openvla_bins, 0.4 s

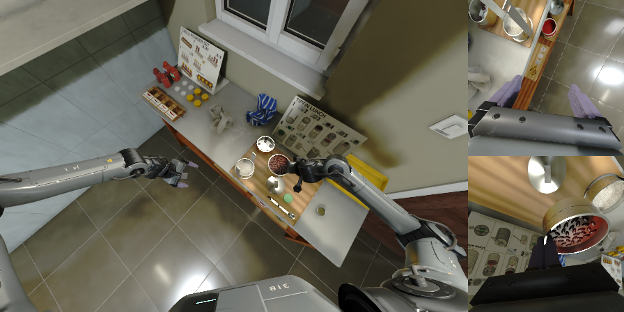R 279 43 771, 1 -6 100, -100 0 1, 5. L -212 91 745, 39 25 88, -45 89 -6, 94. Base. Camera 953, 0 -38 -93

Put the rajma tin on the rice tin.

74 115 113 128 128 128 0 128 128 128 128 128 128 255 128 128 128
